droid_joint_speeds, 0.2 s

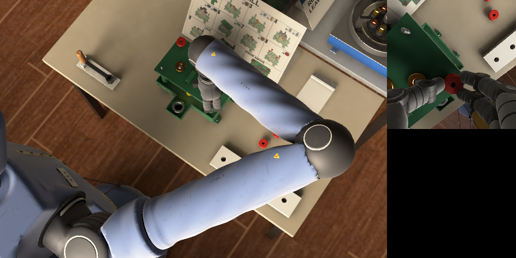R joints 115 35 -124 124 -64 7 -51, 623 -164 981, -1 0 -100, -70 -71 0, 20, tips 0 -22 175, 15 22 177, -15 19 177. Torso joints 733. Base. Camera 196 -504 2509, 19 20 -96, 59 -81 -5

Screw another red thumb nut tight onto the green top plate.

[-0.07, 0.05, 0.09, -0.01, -0.08, -0.04, 1.81, 0.97, 0.000, 0.000, 0.000, 0.000, 0.000, 0.000, 0.000, 0.000, 0.000, 0.000, 0.000, 0.000, 0.00]
